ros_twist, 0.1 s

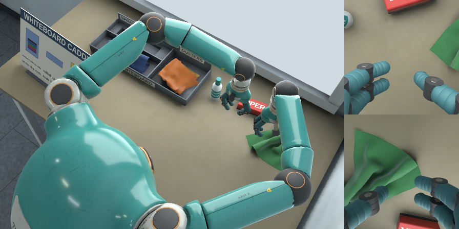R 599 -133 137, 2 -1 -100, -70 71 -2, 30, tips 0 -24 146, 12 23 147, -12 23 147. L 572 7 138, 7 0 -100, 17 -98 2, 28, tips 0 23 146, 12 -22 147, -12 -22 147. Base. Camera -79 -410 1264, 34 40 -85, 79 -62 3

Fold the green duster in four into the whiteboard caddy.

right_twist: {linear: {x: 0.030, y: -0.102, z: -0.024}, angular: {x: -0.03, y: 0.04, z: -0.46}}
right_gripper: {position: 0.030}
right_thumb: {thumb_x: 0.000, thumb_y: 0.000, thumb_z: 0.000}
right_index: {index_x: 0.000, index_y: 0.000, index_z: 0.000}
right_middle: {middle_x: 0.000, middle_y: 0.000, middle_z: 0.000}
left_twist: {linear: {x: 0.019, y: -0.086, z: -0.020}, angular: {x: 0.00, y: -0.09, z: -0.73}}
left_gripper: {position: 0.029}
left_thumb: {thumb_x: 0.000, thumb_y: 0.000, thumb_z: 0.000}
left_index: {index_x: 0.000, index_y: 0.000, index_z: 0.000}
left_middle: {middle_x: 0.000, middle_y: 0.000, middle_z: 0.000}
cmd_vel: {linear: {x: 0.000, y: 0.000}, angular: {z: 0.00}}
